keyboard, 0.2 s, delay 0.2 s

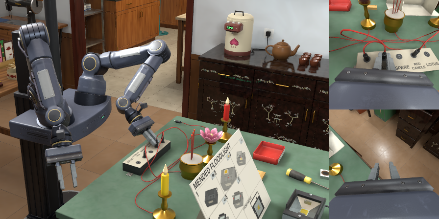R -285 764 1147, 24 74 -62, -94 1 -35, 28. L -21 880 1666, 65 55 -52, -62 0 -78, 11. Base. Camera 1722, 1 40 92, 100 -2 0

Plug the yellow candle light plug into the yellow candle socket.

L> r2 s1 x11
